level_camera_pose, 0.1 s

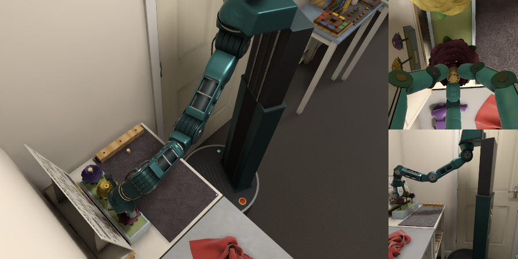R -190 1050 399, -6 100 5, 98 5 19, 15, tips 0 -16 152, 14 8 153, -14 8 152. Base. Camera 1249, 4 81 58, 100 -5 0
R453763350494600505598505519015t500500500i500500500m500500500 B500500500

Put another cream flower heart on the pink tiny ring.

R453762350494600505598505519019t500499500i502501500m498501500
